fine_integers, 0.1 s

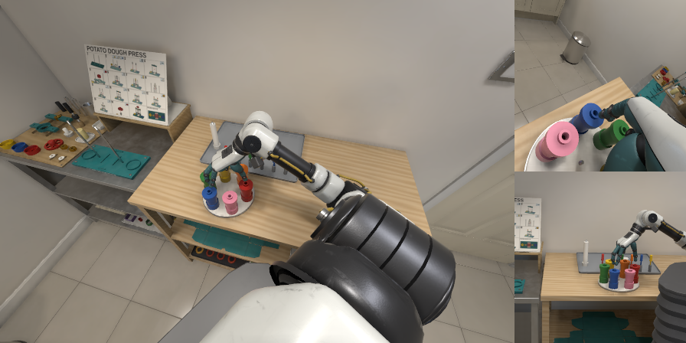R 397 -260 131, 0 1 -100, 57 82 1, 96, tips 15 -12 123, 23 102 126, 6 106 125, -10 40 66, -21 39 60. Base. Head -44 50. Camera 51 -59 648, 45 -45 -77, -70 -72 1
39672,-25973,13096,-9451,-29930,-99,9600,1477,-1230,12256,2308,10156,12562,628,10639,12535,-972,3984,6616,-2139,3862,5994,0,0,0,-7709,8680

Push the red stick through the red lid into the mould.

39947,-26103,13169,-9451,-29931,-100,7911,1477,570,12456,2408,9256,12562,628,9439,12535,-976,3980,6609,-2119,3860,6002,-11,-17,2,-7700,8675
